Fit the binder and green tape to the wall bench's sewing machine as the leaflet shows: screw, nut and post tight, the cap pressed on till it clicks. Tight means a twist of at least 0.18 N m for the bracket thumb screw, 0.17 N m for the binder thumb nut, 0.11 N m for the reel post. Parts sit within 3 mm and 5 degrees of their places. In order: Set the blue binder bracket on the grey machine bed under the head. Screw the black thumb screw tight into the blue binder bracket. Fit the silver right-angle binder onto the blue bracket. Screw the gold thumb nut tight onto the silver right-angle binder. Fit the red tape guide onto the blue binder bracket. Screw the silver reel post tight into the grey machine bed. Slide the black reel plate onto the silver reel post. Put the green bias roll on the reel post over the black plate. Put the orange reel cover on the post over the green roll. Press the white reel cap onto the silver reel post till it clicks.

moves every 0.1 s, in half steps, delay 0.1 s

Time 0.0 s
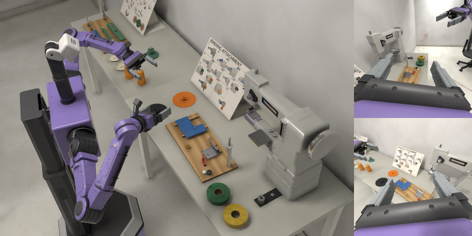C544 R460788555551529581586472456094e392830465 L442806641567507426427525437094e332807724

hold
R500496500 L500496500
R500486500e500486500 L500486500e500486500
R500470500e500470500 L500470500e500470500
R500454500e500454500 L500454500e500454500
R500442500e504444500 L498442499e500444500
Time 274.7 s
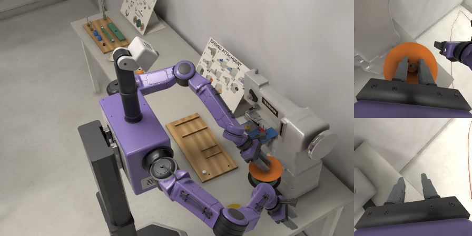C544 R592876472563577490484500401041e520787418 L569843519564572473462500408027e487778598

L504508502
L504506500
hold
L503508499
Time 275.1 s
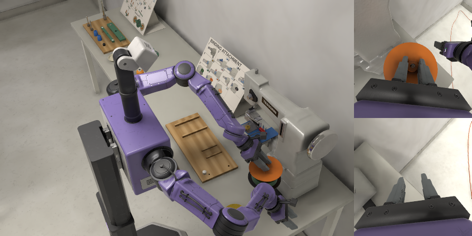C544 R592875472563577490484500401041e520787418 L569843519564572473461500408027e487778598

L503508497
L503506497
L502506496
L500508496
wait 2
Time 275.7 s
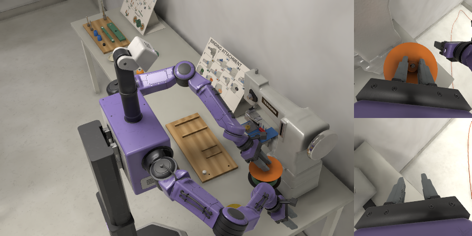C544 R592876472563577490484500401041e520787418 L569843519564572474462500408027e487778597

L497506497
L495506497
hold
L500506500
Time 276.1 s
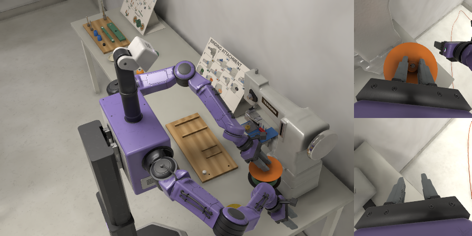C544 R592876472563577490484500401041e520787418 L569844518564572474462500408027e487778597

hold
L501502503
L500504500
L500506500
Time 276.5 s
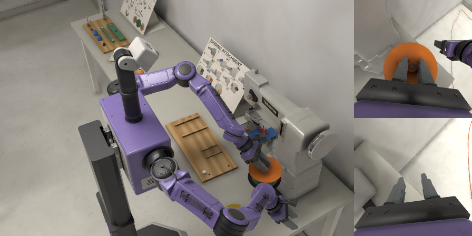C544 R592876472563577490484500401041e520787418 L569845518564572473462500408027e487778597

L500510500
L500510500
L499510502
L499510502
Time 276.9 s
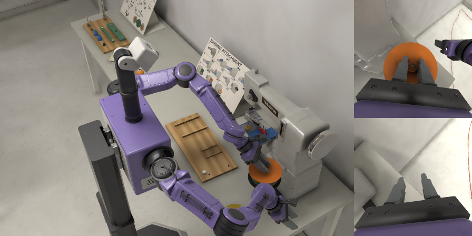C544 R592876472563577490484500401041e520787418 L569846518564573474462500408027e488779597

L500510500
L500510500
L500510500
L499510502
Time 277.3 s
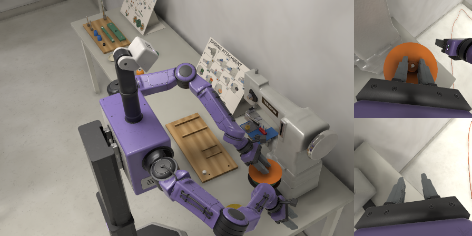C544 R592876472563577490484500401041e520787418 L569848518564572474462500408027e488780597

L499510502
L499510502
L499510502
L500510500
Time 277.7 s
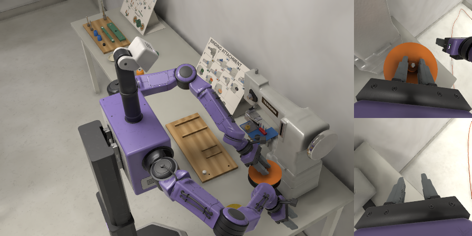C544 R592876472563577490484500401041e520787418 L569850518564572474462500408027e488781597

L500510500
L500512500
L499514502
hold
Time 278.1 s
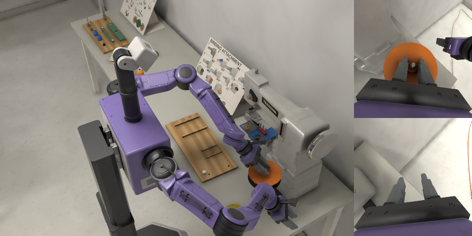C544 R592876472563577490484500401041e520787418 L569850518564572473462500408027e488782597

L499512502
hold
L502510501
hold
L502500501500500500500
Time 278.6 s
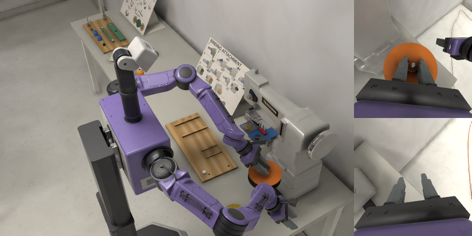C544 R592876472563577490484500401041e520787418 L569850518564572473462500408027e488782597

hold
hold
hold
hold
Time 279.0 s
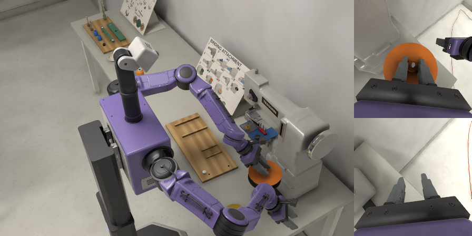C544 R592876472563577490484500401041e520787418 L569850518564572473462500408027e488782597

L502502501500500500518
hold
hold
L498500499
hold
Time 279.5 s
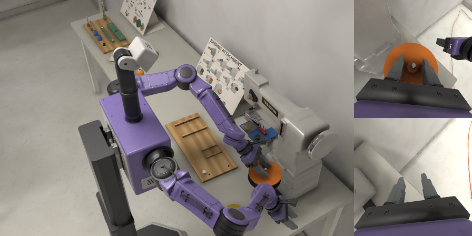C544 R592876472563577490484500401041e520787418 L570850518564572473462500408045e488782597

hold
hold
R497500503500498500495 L500496500
R479504512499492502500 L499476502
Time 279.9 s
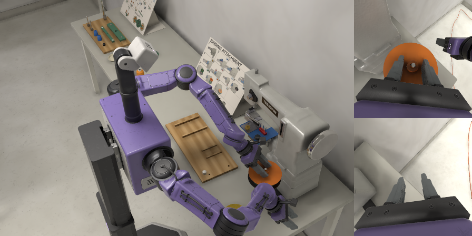C544 R592876472563577490484500401041e520787418 L569850518564572473462500408045e488782597

R456508528500482504500 L498456504
R430512547500472509500 L489446519499496502500
R408514561499464511500 L478450538498492504500
R397514571499458511500 L462466573499484506500
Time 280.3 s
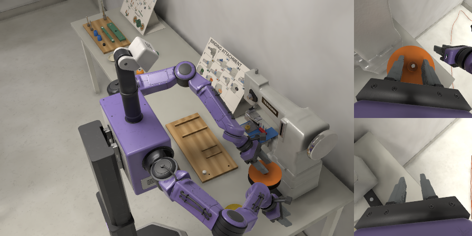C544 R585877477561579497495500400036e519787417 L569844520564572474462499407045e487779598

R391516579500454509500 L449486600500478509500
R392516587500452509500 L442504621500474509500
R391516593498452508500 L440516629500472509500
R393514598499454506500 L440524629500472509500
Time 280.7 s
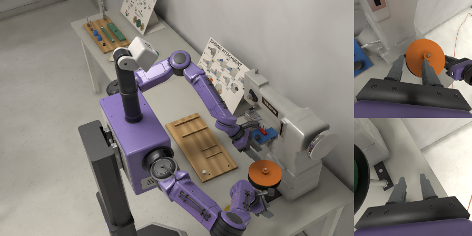C544 R567880490556582512521500402036e518788416 L561841536564575481474498403045e482772610

R394514601499454506500 L442530630500472509500
R396516602500454504500 L440534629500470509500
R399514605500454504500 L440536631501470507500
R399514608500454504500 L440536629501470507500
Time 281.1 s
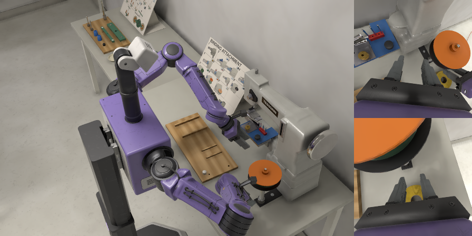C544 R549882507549584525546500411036e525788423 L551846557563577491490497401045e474771624

R401514609501454503500 L441538632502470505500
R401514609502456501500 L442540630502470505500
R403514609504456500500e543528602 L442540630503470503500
R403514609504456500500e535534605 L440540629503472503500
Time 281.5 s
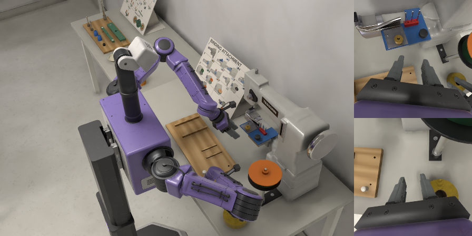C544 R533885525540584536567500426036e535790438 L542852579561579502507497400045e463771636

R403514609505456498500 L441540627504472502500
R406514608506456496500 L441540627502472501500
R407512607506458496500 L441540627503470499500
R418512596506462496500 L443540628503470499500
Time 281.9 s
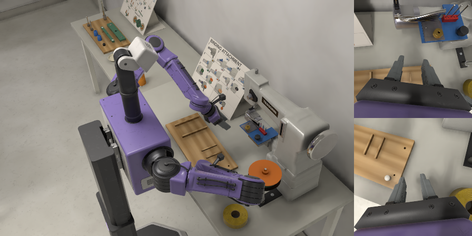C544 R517887543531583548583501445036e540795457 L532858600559579513523499403045e450774645

R428508584506468496500 L442540625503470499500
R444508564506474496500 L442538625503472497500
R458504549506480496500 L445538620503472497500
R475504530 L450534609503476497500
